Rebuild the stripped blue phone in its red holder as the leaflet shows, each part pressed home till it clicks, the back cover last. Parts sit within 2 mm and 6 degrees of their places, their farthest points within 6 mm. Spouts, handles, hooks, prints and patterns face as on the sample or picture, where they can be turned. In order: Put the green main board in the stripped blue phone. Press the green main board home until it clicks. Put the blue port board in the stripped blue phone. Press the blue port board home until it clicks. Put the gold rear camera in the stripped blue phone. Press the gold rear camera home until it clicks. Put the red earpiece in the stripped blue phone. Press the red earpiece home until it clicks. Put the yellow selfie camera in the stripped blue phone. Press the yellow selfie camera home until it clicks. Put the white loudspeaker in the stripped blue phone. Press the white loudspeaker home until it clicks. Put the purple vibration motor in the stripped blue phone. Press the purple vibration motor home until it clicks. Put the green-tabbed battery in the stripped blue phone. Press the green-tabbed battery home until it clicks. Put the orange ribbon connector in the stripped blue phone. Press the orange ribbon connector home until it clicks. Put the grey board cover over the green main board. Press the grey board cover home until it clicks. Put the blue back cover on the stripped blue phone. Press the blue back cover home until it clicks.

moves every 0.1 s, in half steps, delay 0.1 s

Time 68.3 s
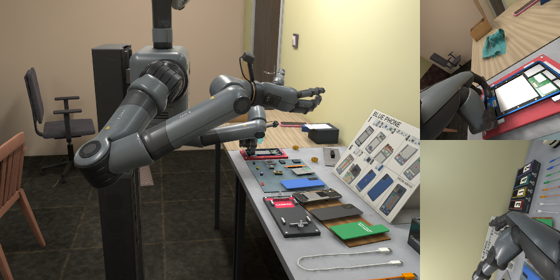C518 R564547508560483578576542451096t517487622i529606623m506607625r482607621e441583457 L549650660501600499528499404010t517473608i525438609m506456565r487459559e469621630

Lt500503500i500497500
Lt500504500i500496500
Lt500505500i500494500m500500504r500501503
Lt500502500i500494500m500500506r500501505
Li500495500m500500506r500501506
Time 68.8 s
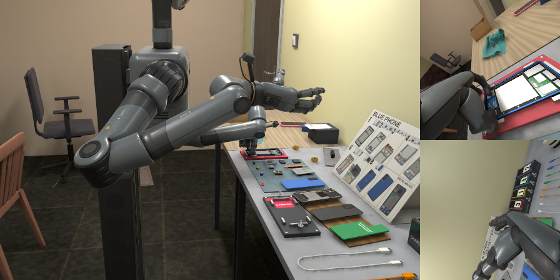C518 R564547508560483578576542451096t517487622i529606623m506607625r482607621e441583457 L549650660501600499528499404018t517478608i526431609m506457569r487460561e469621630

Li500499500m500500505r500500505
Lt500499500m500500504
Li500501500
L500498500
hold
